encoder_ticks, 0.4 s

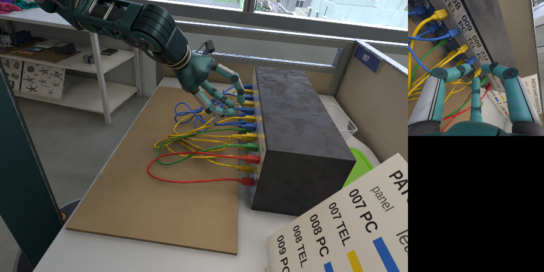R joints 66 -6 95 44 -79 15, 347 -306 168, 59 -55 -59, -37 -83 41, 24, tips 0 -20 152, 18 10 153, -18 10 152. Torso joints 830. Base. Camera -40 -687 442, 52 64 -57, 81 -59 7
2802,1977,3133,2545,1147,2217,24,0,-20,152,18,10,153,-18,10,152,830,0,0,2048

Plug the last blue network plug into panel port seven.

2884,1978,3208,2549,1036,2210,39,0,-28,152,24,14,153,-25,14,152,830,0,0,2048
